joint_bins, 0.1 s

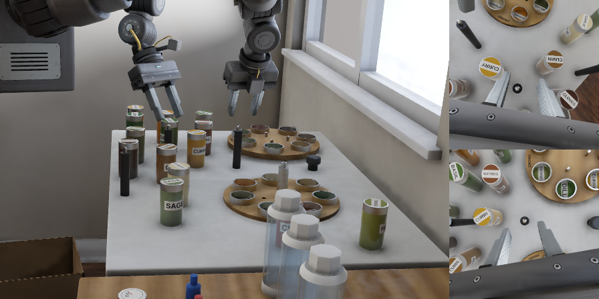R joints 112 32 -124 109 -40 15 -97, 516 -141 148, 2 40 -92, 100 -6 0, 44. L joints 111 -5 -117 130 -38 -32 -31, 354 -91 133, 23 -52 -82, -92 -40 0, 44. Torso joints 668. Camera -64 -1497 514, 35 89 -30, 93 -36 5

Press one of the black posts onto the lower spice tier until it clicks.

127 123 124 120 131 140 106 102 129 128 128 128 128 128 129 103 127
